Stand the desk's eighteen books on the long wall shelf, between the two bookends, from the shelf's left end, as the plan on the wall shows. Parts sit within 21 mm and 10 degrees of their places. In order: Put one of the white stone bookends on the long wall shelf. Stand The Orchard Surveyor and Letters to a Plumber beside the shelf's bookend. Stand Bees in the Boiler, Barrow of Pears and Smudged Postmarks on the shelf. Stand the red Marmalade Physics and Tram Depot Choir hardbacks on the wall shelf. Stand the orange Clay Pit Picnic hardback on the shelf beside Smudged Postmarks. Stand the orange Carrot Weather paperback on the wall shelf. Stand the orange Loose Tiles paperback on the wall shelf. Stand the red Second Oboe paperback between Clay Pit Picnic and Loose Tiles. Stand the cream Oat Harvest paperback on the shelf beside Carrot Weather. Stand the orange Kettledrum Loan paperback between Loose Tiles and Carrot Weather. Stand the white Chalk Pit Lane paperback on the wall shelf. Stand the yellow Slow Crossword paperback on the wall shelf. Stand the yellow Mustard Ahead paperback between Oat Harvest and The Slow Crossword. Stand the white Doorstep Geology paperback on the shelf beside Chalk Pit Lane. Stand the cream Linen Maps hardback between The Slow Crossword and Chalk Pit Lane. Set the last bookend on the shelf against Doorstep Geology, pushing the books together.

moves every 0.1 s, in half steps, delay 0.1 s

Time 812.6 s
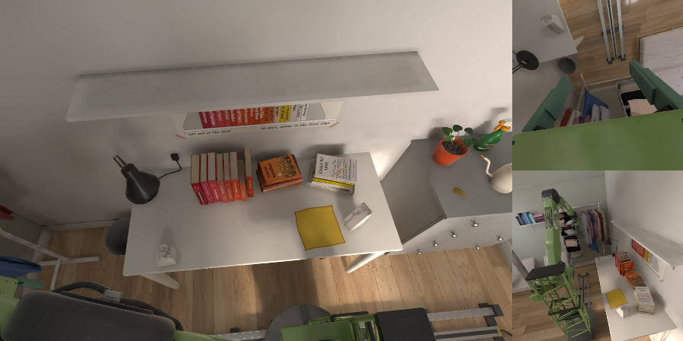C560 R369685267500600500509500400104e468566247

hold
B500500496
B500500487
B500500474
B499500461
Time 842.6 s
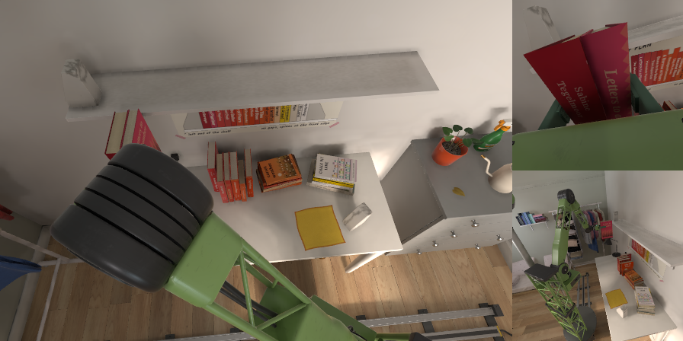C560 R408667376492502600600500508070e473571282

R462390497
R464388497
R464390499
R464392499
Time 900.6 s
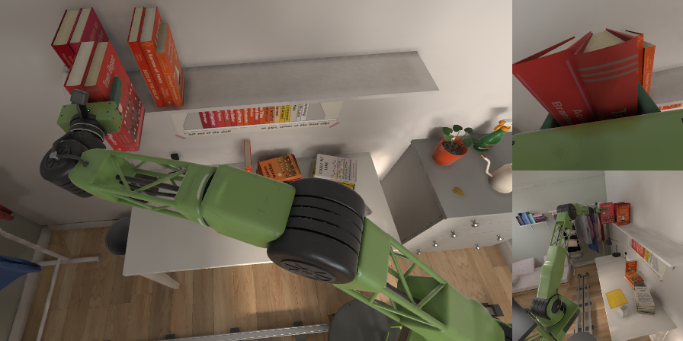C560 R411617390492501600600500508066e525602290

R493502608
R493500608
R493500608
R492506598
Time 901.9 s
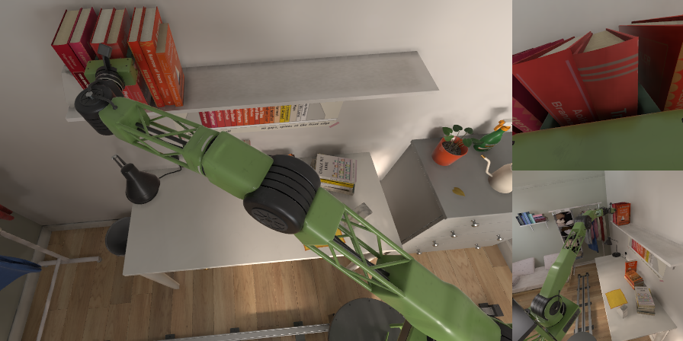C560 R407624432491500600600500509066e515628316

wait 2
R500504502500500500510
R500504502500500500507
R500502500
hold
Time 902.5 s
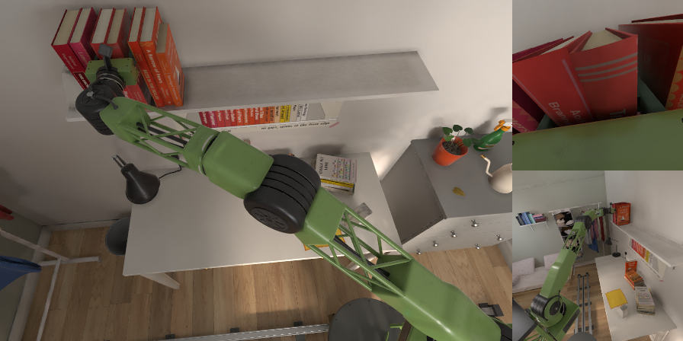C560 R407624432491500600600500509073e516627316

R500498498
R500498500
R499498496
R501498476
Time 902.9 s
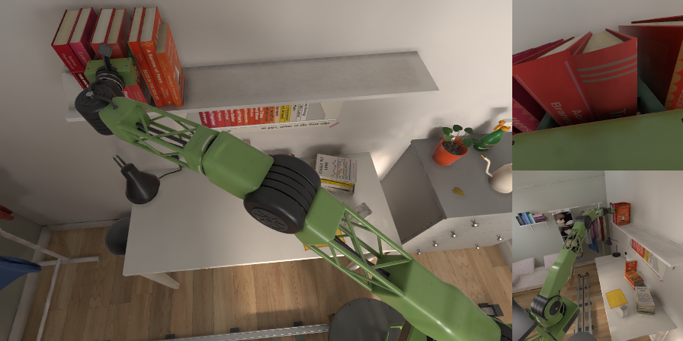C560 R407624432491500600600500509073e516627316

R505498452
R508496426
R510500413
R509502406
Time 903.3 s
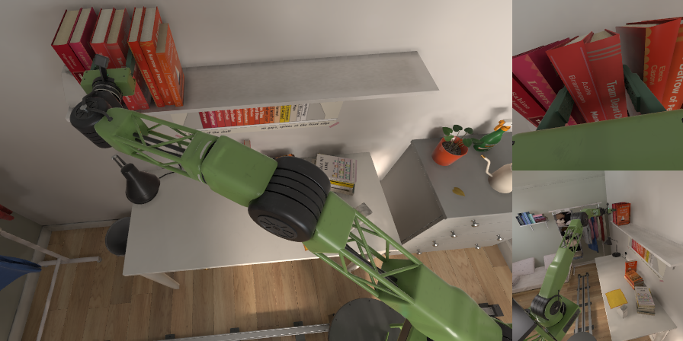C560 R408623420491500600600500509073e518619309

R511502411
R510514429
R516532448
R524558471
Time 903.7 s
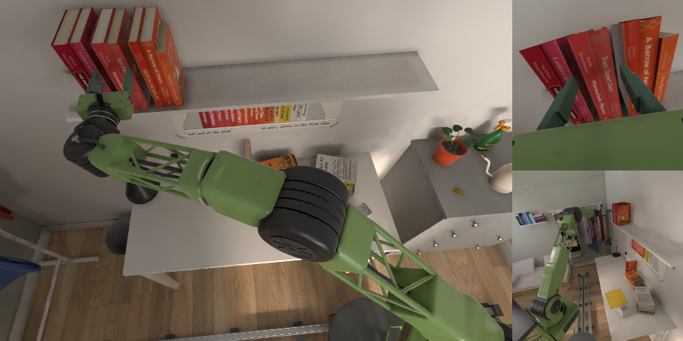C560 R411625402491500600600500509073e522608298

R538574489500502500477
R547588499
R548594501
R549596499
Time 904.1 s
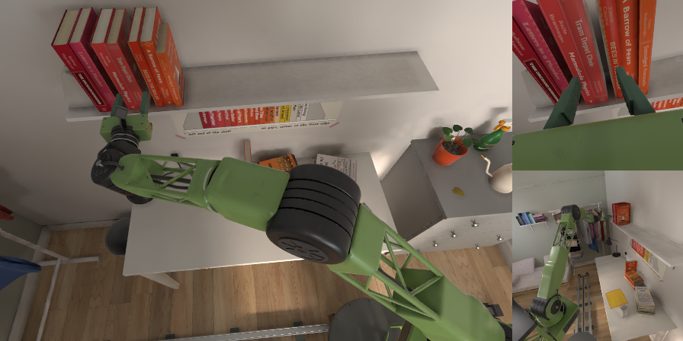C560 R419643399491499600600500509053e525604296

R551594499
R549596499
R549594499
R549594499
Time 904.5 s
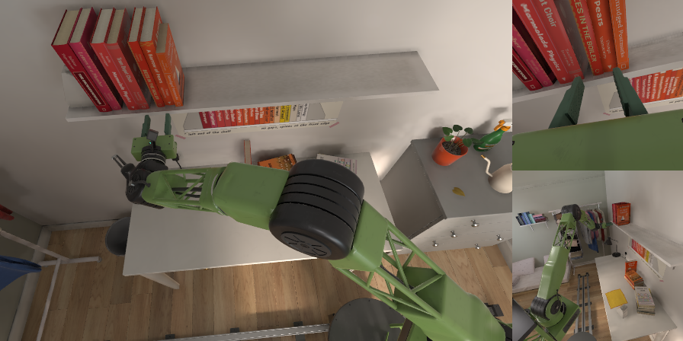C560 R430663399491499600600500509050e526603297

R551596499
R551596499
R549596499
R549594499
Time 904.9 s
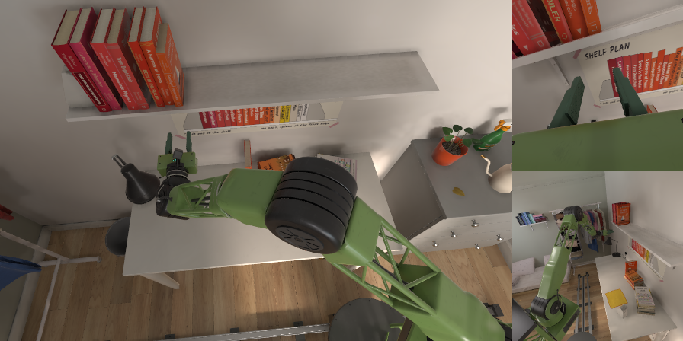C560 R441684398491499600600500509050e525606300

R549594499
R549596499
R549596499
R551594497
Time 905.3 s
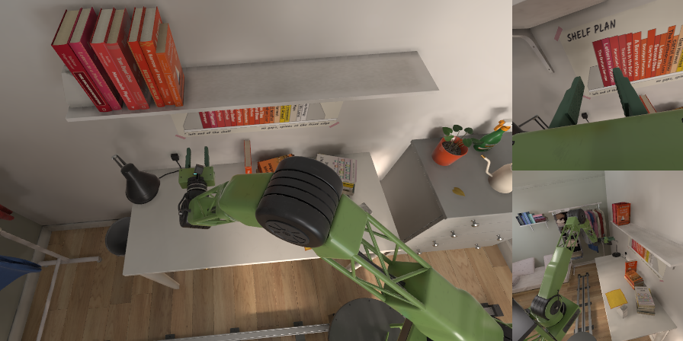C560 R452705398491499600600500509050e521613305

R551596499
R551596499
R549596499
R549594499
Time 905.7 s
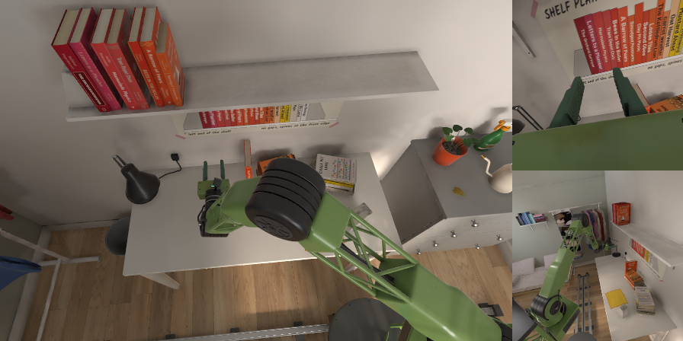C560 R463726397491500600600500509050e516622310

R549594499
R549596499
R551594499
R551594499
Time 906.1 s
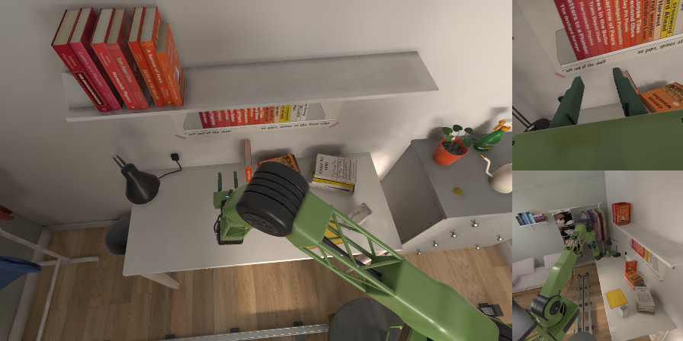C560 R473747397491500600600500509050e511635317

R549594499
R549596497
R549596497
R549592499
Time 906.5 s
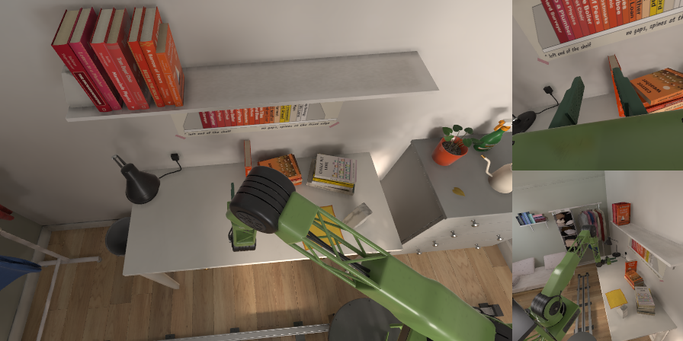C560 R484768396491500600600500509050e506651324

R544584500
R535564499
R522544499
R510522499
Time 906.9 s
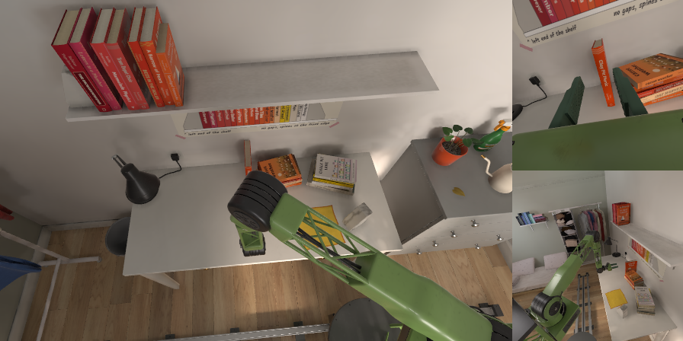C560 R493784396491500600600500509050e503668330

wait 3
R500500500
hold
hold
R499500520
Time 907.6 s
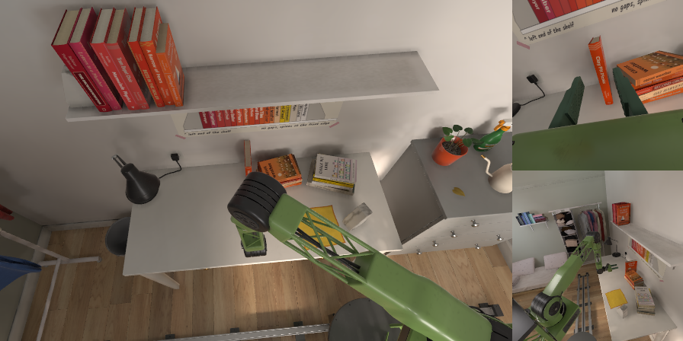C560 R494786396492500600600500508050e503670331

R498500542
R497500566
R495500578
R494500586
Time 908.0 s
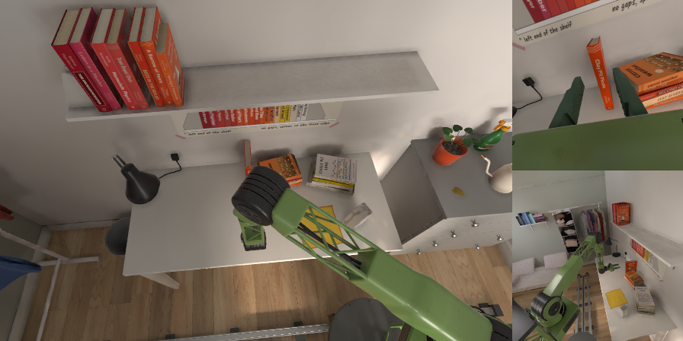C560 R493786404492500600600500508050e506671336

R494502586
R494500582
R493500576
R494500572
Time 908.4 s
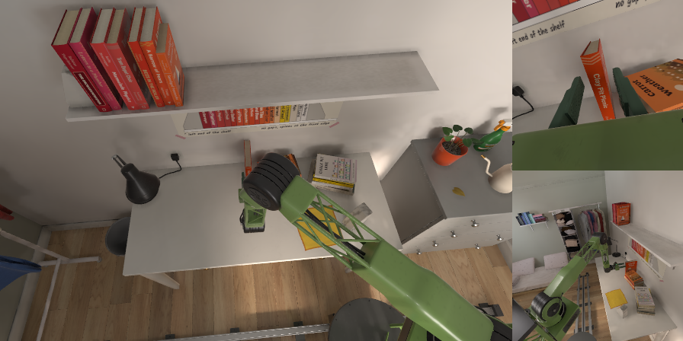C560 R492786423492500600600500508050e513672348

R494500568
R494500554
R495500538
R497500520
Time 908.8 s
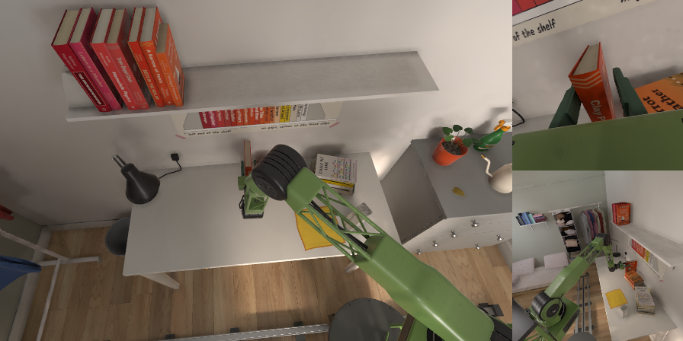C560 R491786437492500600600500508050e519674355

hold
hold
R500500498498500500469
hold
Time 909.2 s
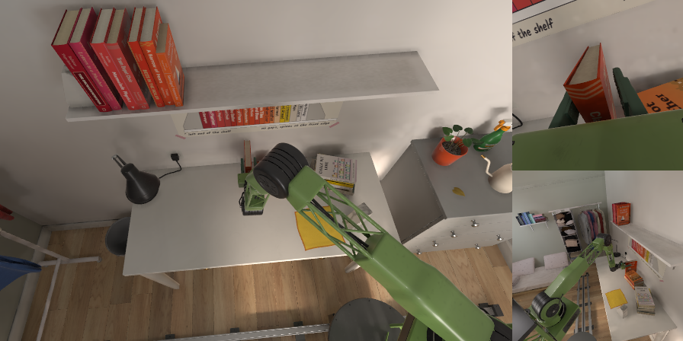C560 R491786440492500600600500508050e520675356

R500498500500500500500
hold
hold
hold
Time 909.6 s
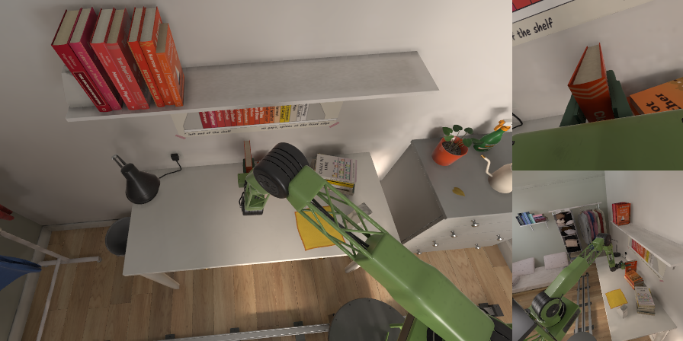C560 R491786440492500600600500508030e520674356

hold
hold
R499476490
R501452476
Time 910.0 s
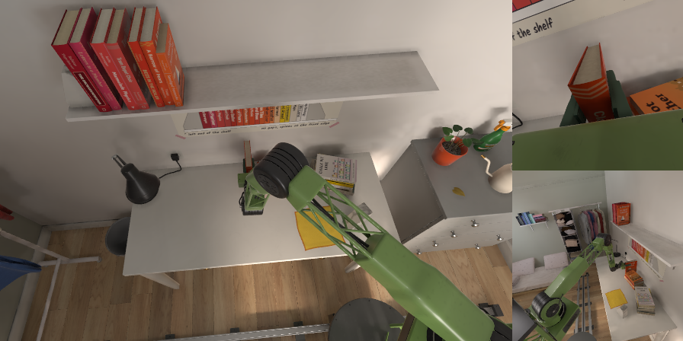C560 R491786440492501600600500508030e520674356

R504426458
R506416444
R505408436
R507406434
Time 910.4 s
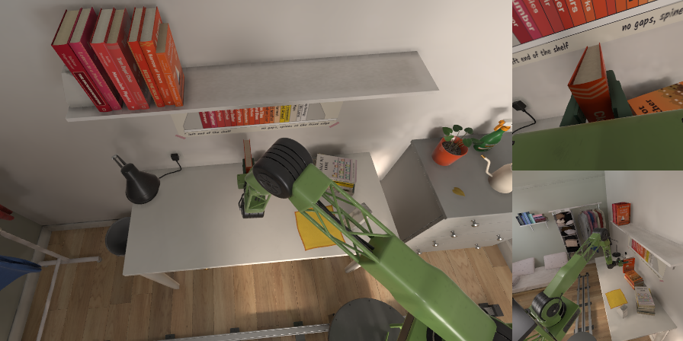C560 R491770430491501600600500509030e520660350

R505408434
R505406436
R503404436
R501404439
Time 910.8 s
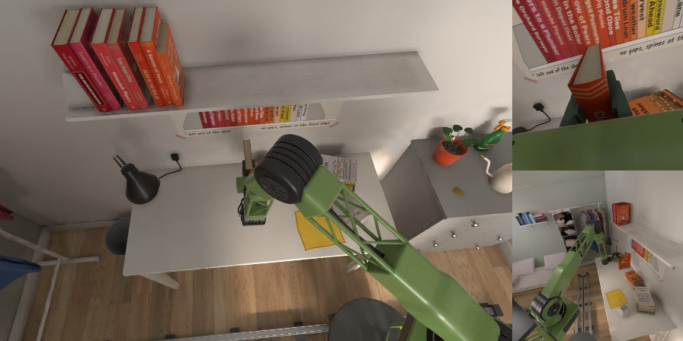C560 R492750415491501600600500509030e521640337

R492402444
R485398449
R480398453
R480398455
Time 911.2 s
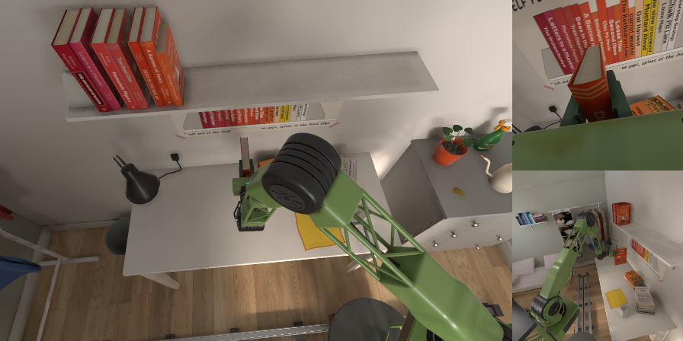C560 R490729403492501600600500508030e525621323

R480398455
R480396455
R478396458
R476396466
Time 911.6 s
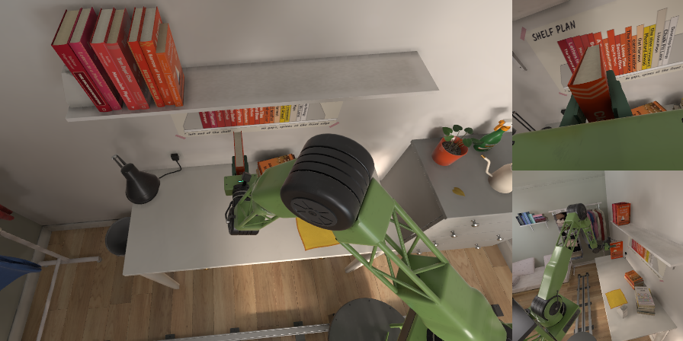C560 R486707393492501600600500508030e532603309

R473394474
R471392478
R468392481
R467392487
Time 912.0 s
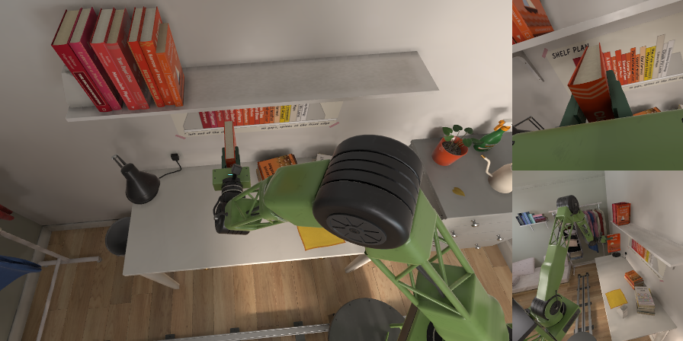C560 R480685388492501600600500508030e542589298

R467392493
R466392497
R464392497
R464392497
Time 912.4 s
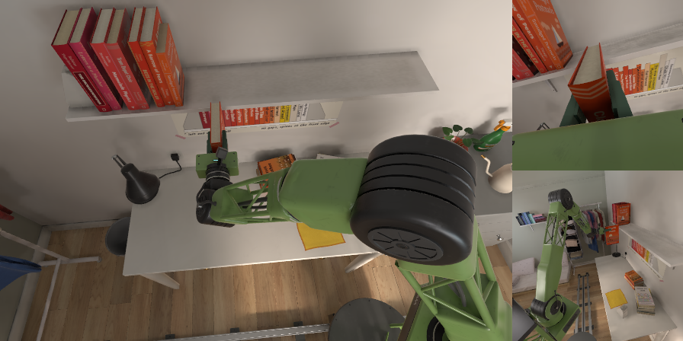C560 R472662386492501600600500508030e551580291

R464392499
R464392499
R466394499
R466394499
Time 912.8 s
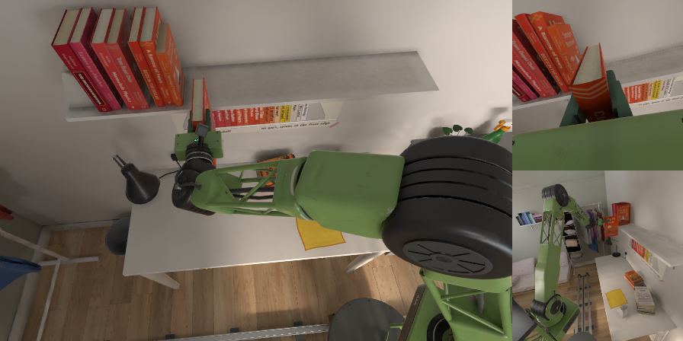C560 R464639386492501600600500508030e557574286

R466396499
R468404497
R474424496
R484446498
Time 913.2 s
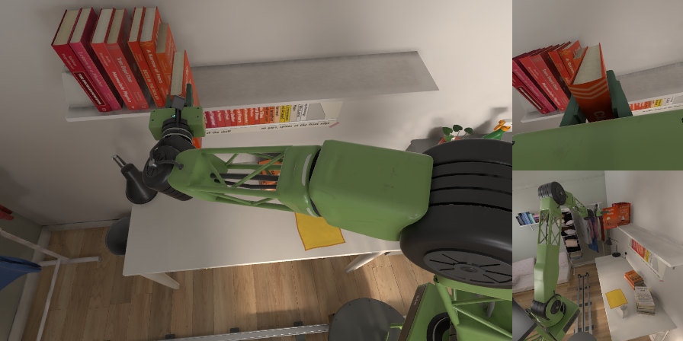C560 R457618386492501600600500508030e560571283

R492472501
hold
hold
hold
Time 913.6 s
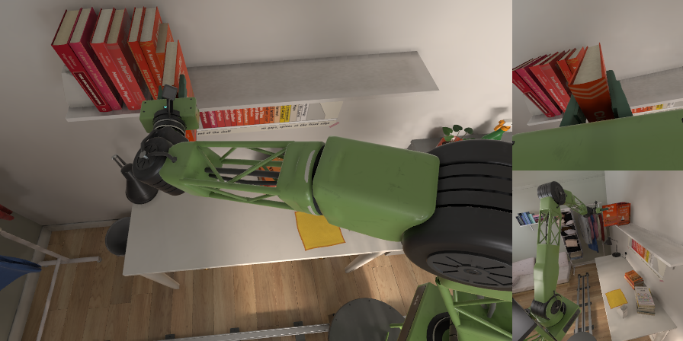C560 R455613386492501600600500508030e561571282

hold
R500498498502500500500
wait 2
R502496500502500500500
hold
R499498504
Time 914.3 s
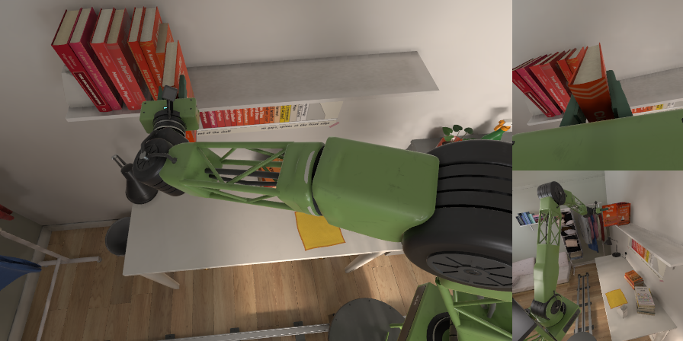C560 R455613386492501600600500508030e561571282

R497500522
R496502546
R494502574
R493504592
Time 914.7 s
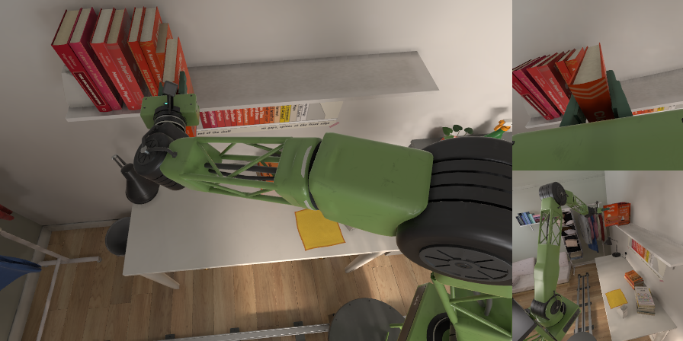C560 R455613391492500600600500508030e560572285

R490504600
R492504602
R491506604
R492506602
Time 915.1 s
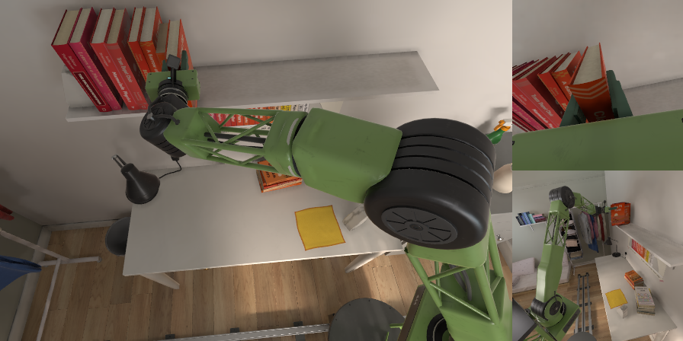C560 R453614412492500600600500508030e555578297

R491510590
R494516572
R496524544
R499528522
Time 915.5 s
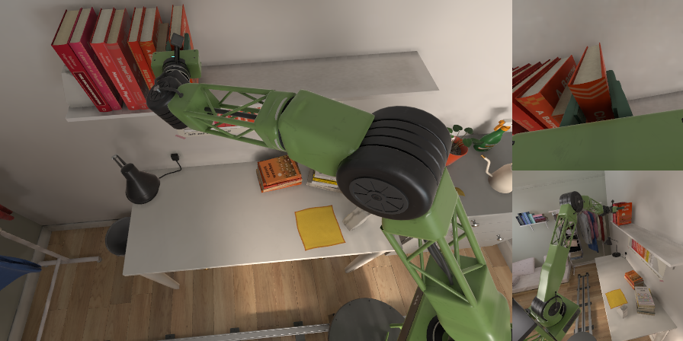C560 R451617432492500600600500508030e551586309

R499514504
R500504500
R500504500
hold
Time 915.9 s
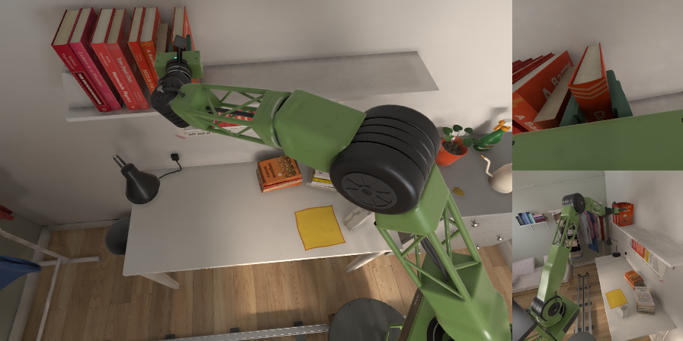C560 R451621435492500600600500508030e550588311

R500506500500500500510
R498504500500500498507
hold
R500498500
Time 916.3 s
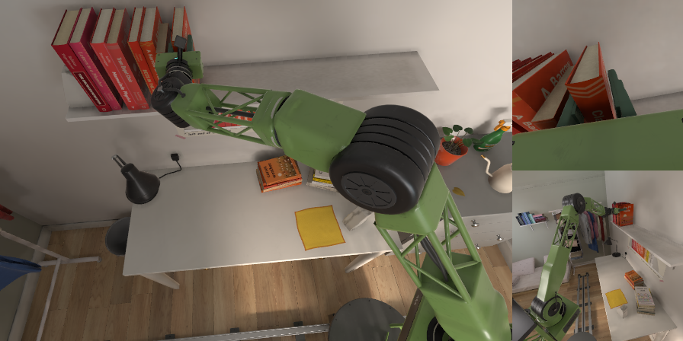C560 R451621435492500600600500508037e550588311

hold
R500498500
R499498496
R502498474
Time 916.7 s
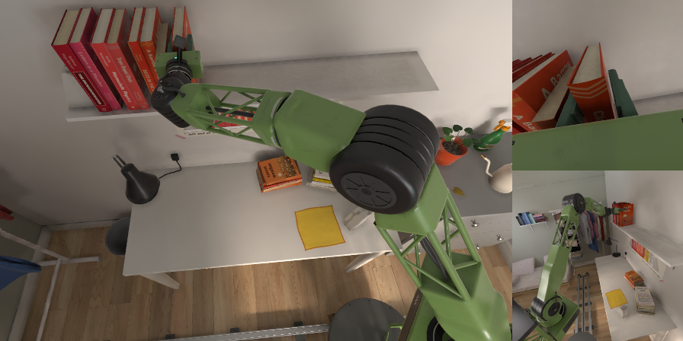C560 R451621435492500600600499508037e550588311

R505498450
R509496424
R511498411
R509504406
